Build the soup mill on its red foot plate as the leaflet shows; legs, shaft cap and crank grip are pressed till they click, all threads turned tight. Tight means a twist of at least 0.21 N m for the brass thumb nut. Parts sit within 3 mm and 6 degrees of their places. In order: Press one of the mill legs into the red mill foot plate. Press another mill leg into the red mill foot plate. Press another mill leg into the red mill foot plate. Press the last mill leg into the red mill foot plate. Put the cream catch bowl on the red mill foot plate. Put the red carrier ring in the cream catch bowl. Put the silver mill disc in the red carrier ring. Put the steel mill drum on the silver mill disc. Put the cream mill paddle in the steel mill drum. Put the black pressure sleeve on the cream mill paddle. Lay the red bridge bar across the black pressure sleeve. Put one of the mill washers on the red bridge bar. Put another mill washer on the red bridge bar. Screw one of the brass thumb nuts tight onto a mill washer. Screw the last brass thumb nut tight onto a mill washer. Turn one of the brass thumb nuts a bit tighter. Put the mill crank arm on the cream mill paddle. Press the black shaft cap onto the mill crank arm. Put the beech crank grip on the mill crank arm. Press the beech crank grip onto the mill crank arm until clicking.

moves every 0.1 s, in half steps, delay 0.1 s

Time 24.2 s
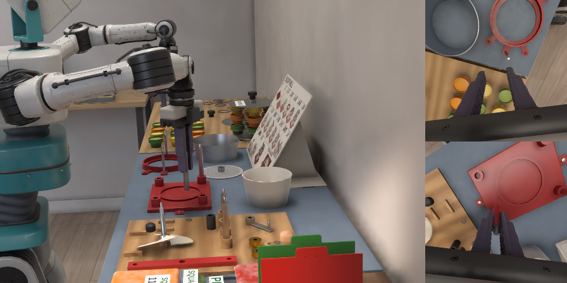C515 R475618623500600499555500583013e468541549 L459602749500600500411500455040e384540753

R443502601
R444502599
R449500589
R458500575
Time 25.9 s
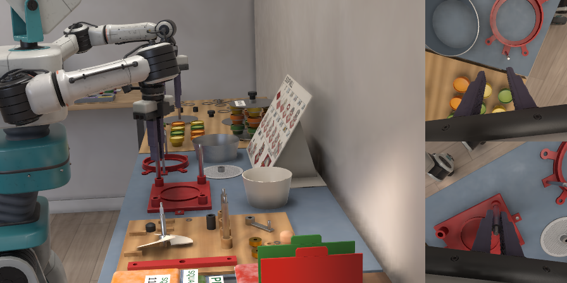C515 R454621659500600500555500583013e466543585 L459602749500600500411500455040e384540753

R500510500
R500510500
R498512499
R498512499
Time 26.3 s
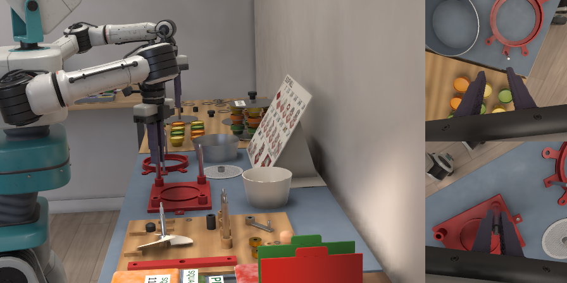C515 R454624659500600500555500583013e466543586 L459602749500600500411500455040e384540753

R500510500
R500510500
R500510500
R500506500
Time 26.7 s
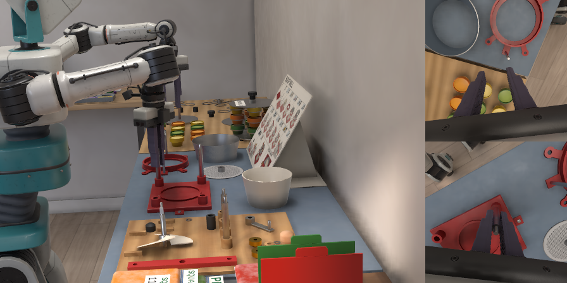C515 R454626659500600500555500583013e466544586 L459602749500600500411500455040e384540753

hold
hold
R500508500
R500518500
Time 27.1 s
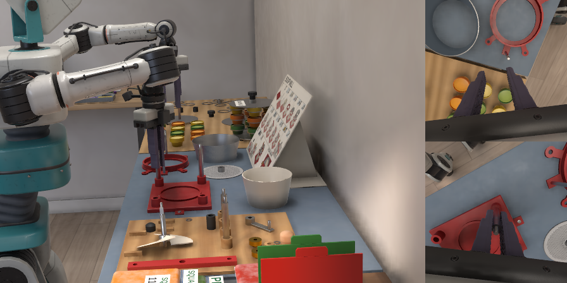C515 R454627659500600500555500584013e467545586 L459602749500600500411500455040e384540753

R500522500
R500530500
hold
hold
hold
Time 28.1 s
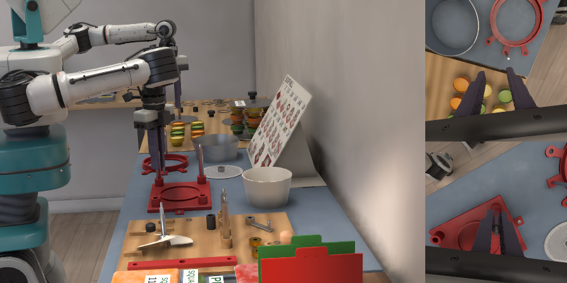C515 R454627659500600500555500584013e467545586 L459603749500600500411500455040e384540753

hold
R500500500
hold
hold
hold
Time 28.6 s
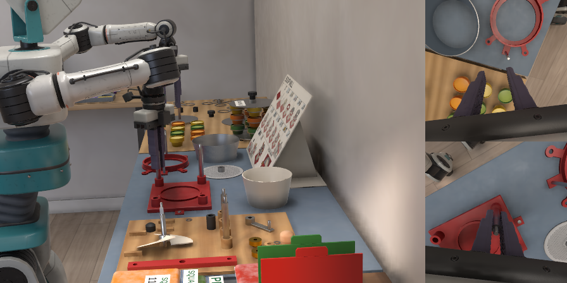C515 R454627659500600500555500584013e467545586 L459602749500600500411500455040e384540753

R500500500500500500513
hold
hold
hold
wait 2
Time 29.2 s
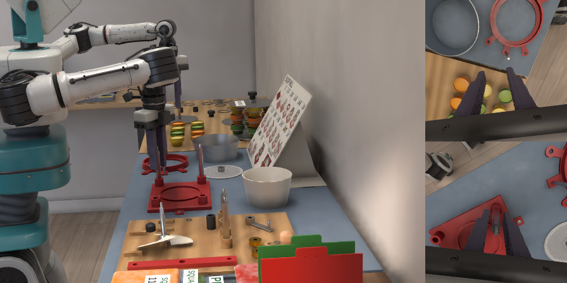C515 R454627659500600500555500584026e467545586 L459602749500600500411500455040e384540753

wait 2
R498476499
R500450500
R500428500
R503416495
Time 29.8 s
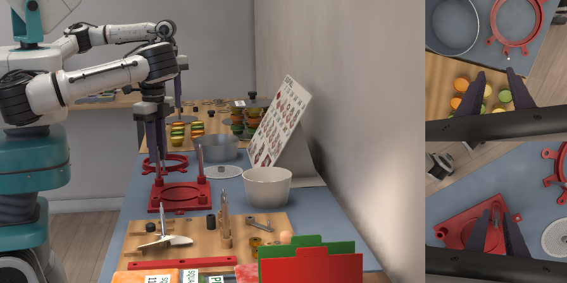C515 R454620659500600500555500584026e466543585 L459602749500600500411500455040e384540753

R516426468
R530448439
R544476412
R549496397499500502503
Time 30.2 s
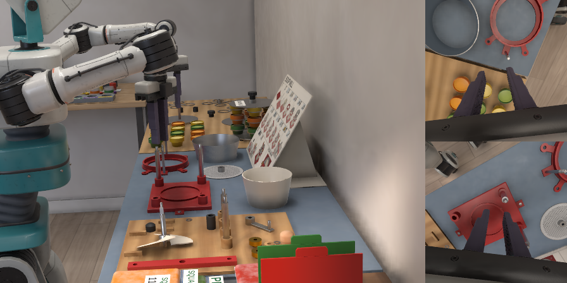C515 R459606650500600501555499584026e467535577 L459602749500600500411500455040e384540753

R552504390
R552506390498500499504e493506394
R552506390e484504398
R552504390
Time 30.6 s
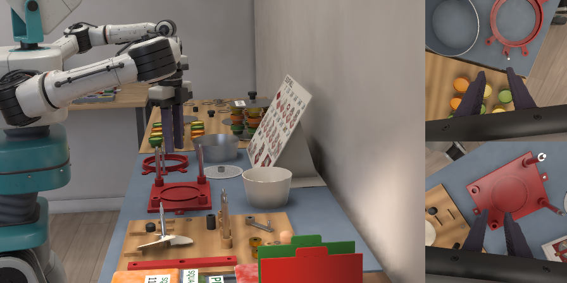C515 R471606625500600501555499584030e467537553 L459602749500600500411500455040e384540753

R552504390
R552506390
R552504392
R552504392497500501503
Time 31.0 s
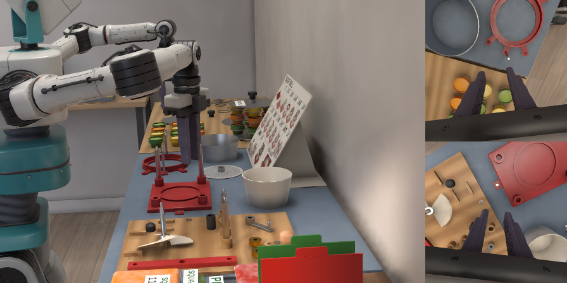C515 R483607601500600501555499584030e461541531 L459602749500600500411500455040e384540753

R554504391e463512439
R552504394e462510446
R545504404e468510457
R538504419498498499500
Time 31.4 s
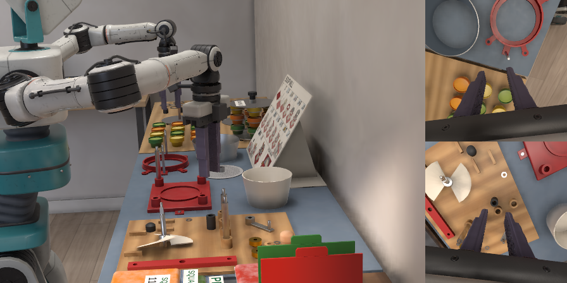C515 R495608575499600500555500584033e451545514 L459602749500600500411500455040e384540753

R530502439
R520502461
R510500480
hold
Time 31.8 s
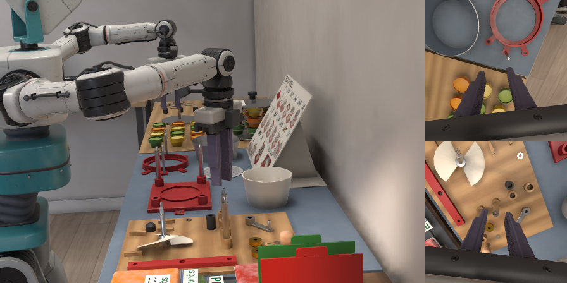C515 R500609565500600500554500584033e449546511 L459602749500600500411500455040e384540753

hold
R499500502500500500500
R502502501
R504516502
R504532502
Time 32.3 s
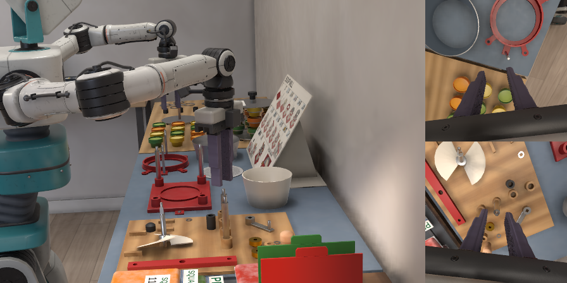C515 R500609565500600500554500584033e449546511 L459602749500600500411500455040e384540753

R502550501
R500560500
R500558500
R500548500
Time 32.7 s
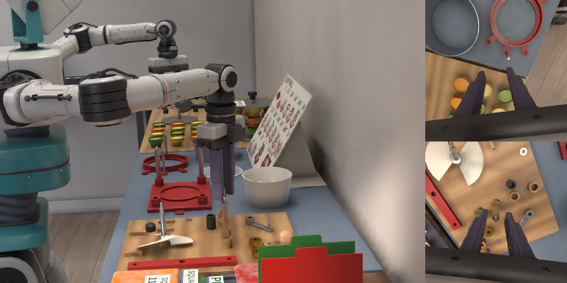C515 R501619565500600500554501584033e449550511 L459602749500600500411500455040e384540753

R499536502
R500526500
R500514500
R500504500
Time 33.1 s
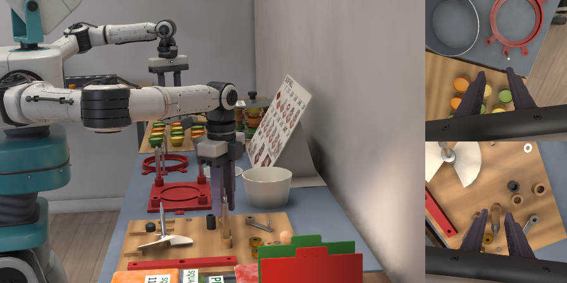C515 R501628565500600500554500584033e450552511 L459602749500600500411500455040e384540753

hold
R500500500500500500467
hold
hold
hold
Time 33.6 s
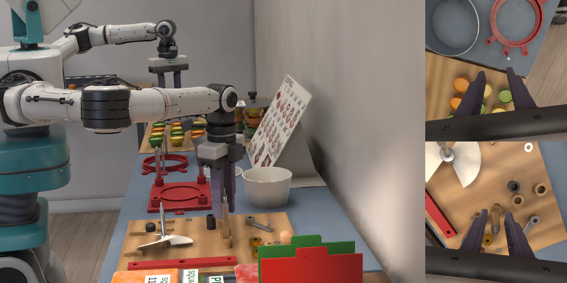C515 R501628565500600500554500584025e450553511 L459602749500600500411500455040e384540753

hold
hold
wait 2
R500482500
R499462502e496480498
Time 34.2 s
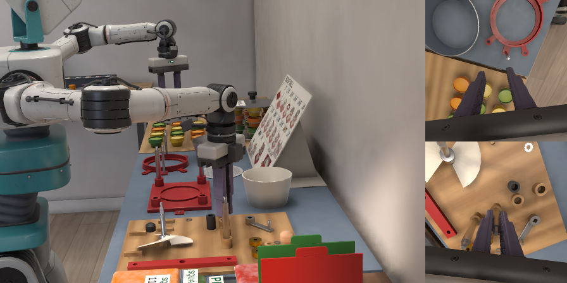C515 R501628565500600500554500584013e450553511 L459602749500600500411500455040e384540753

R497450510
R494450526
R486468560
R477486591
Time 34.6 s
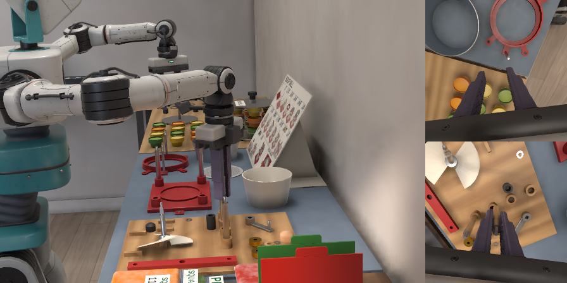C515 R500618570500600500554500584013e450549512 L459602749500600500411500455040e384540753

R472498611
R469502616e546490570
R469504616e543490575
R471504613e539490580
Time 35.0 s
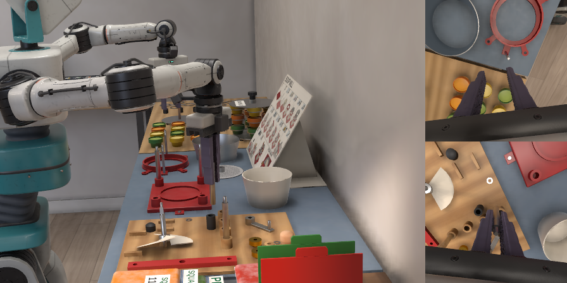C515 R493617594500600499554501584013e459546525 L459602749500600500411500455040e384540753

R473504603
R479504588
R484502564
R488502541
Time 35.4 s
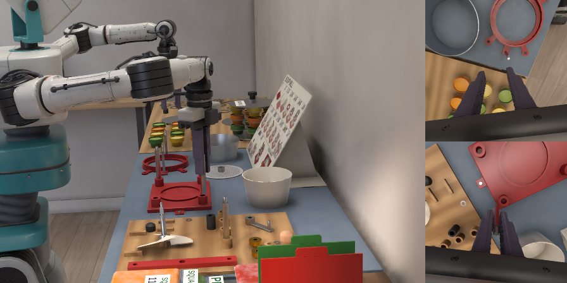C515 R487618615500600499554501584013e467545542 L459602749500600500411500455040e384540753

R495500520
hold
hold
R500500500
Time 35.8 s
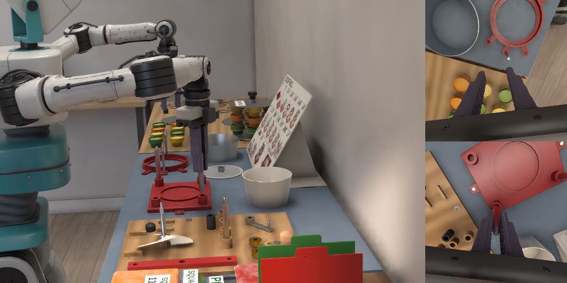C515 R486618619500600500554500584013e468545546 L459602749500600500411500455040e384540753

hold
R500504500
R502510501
R502512501
R503510499
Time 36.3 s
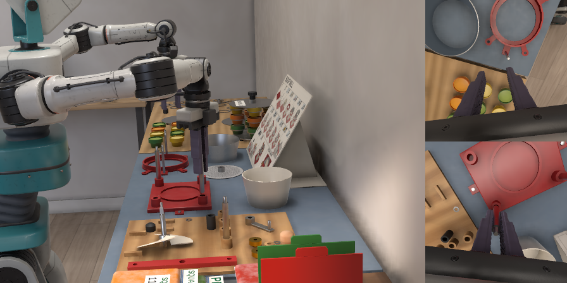C515 R487620619500600500554500584013e468546547 L459602749500600500411500455040e384540753

R501510498
R500512500
R500512500
R500510500
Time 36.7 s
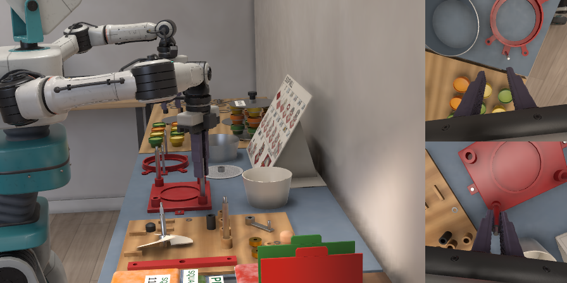C515 R487623619500600500554500584013e468547547 L459602749500600500411500455040e384540753

R500510500
R500510500
R500510500
R500510500
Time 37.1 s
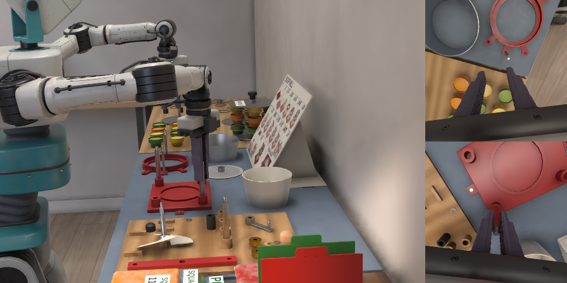C515 R487625619500600500554500584013e468548547 L459602749500600500411500455040e384540753

R500512500
hold
R500504500
hold
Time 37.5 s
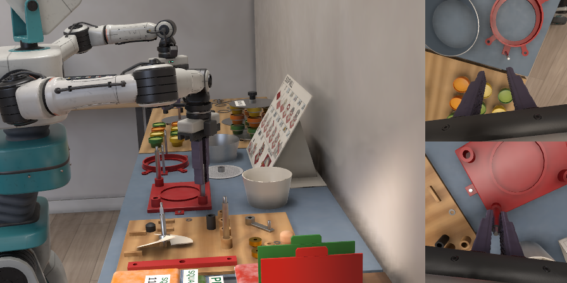C515 R487627619500600500554500584013e468549547 L459602749500600500411500455040e384540753

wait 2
R500508500
R500516500
R500524500
R500532500
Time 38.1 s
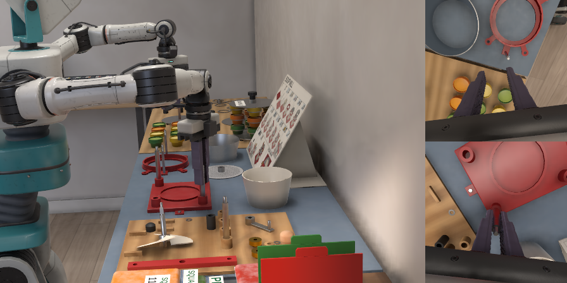C515 R487627619500600500554500584013e468550547 L459602749500600500411500455040e384540753

hold
hold
hold
hold
R500522500
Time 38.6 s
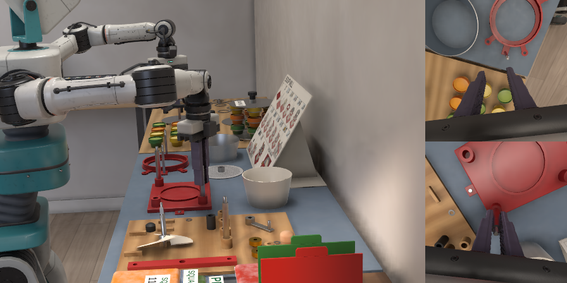C515 R487627619500600500554500584013e468550547 L458602748500600500411500455040e384540753

R500512500
R500502500
R500496500
R499494502
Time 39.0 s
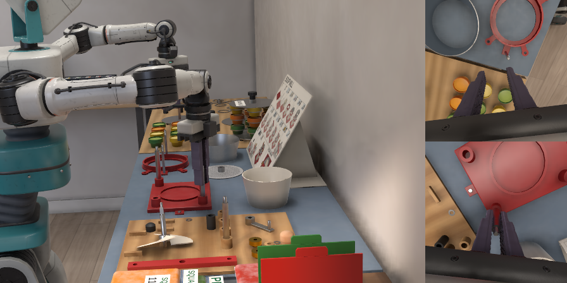C515 R487627619500600500554500584013e468550547 L459602749500600500411500455040e384540753

hold
hold
R500500500500500500500
hold
hold
hold
R500500500500500500513
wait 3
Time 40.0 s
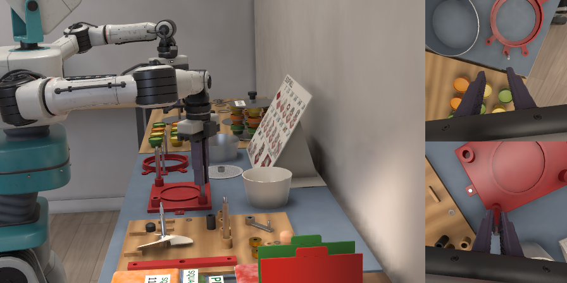C515 R487627619500600500554500584013e468550547 L459602749500600500411500455040e384540753

hold
hold
hold
hold
R500480500
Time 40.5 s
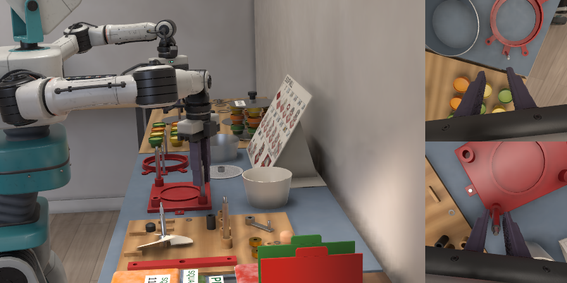C515 R487627619500600500554500584026e468550547 L459602749500600500411500455040e384540753

R500456500
R500434500
R502424496
R504426478
